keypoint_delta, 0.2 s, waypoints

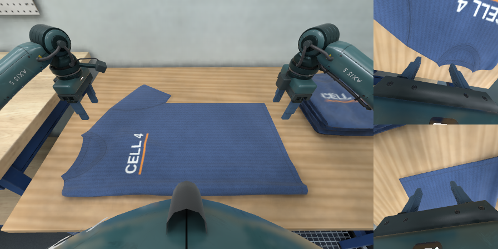R 305 374 415, 0 100 0, 0 0 -100, 70. L -314 375 413, 1 100 0, 0 0 -100, 70. Base. Head 0 48. Camera 1281, 0 74 67, 100 0 0

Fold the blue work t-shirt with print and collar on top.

R498522512 L500521511 B500500500
